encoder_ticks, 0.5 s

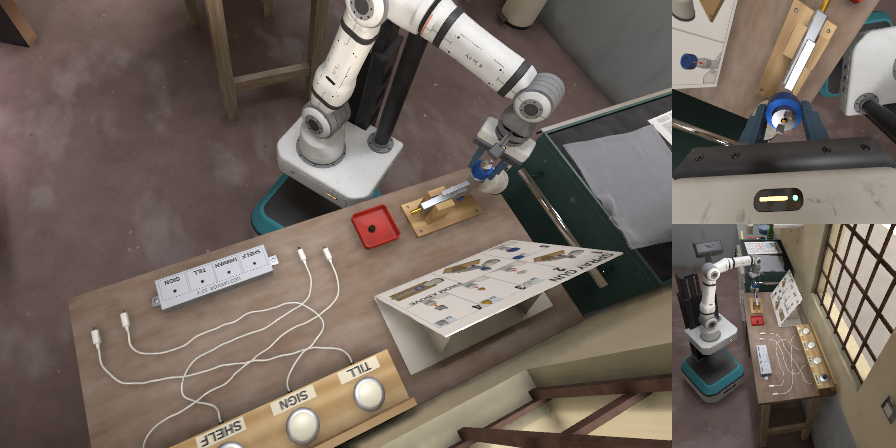R joints -85 5 93 -1 82 -92, 102 444 190, 1 1 -100, -5 -100 -1, 42. Torso joints 281. Base. Camera 771 348 902, -43 -14 -89, -52 84 12
1082,2105,3104,2042,2978,1000,42,281,0,0,2048

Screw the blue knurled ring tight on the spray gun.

1082,2106,3103,2043,2978,1768,32,281,0,0,2048
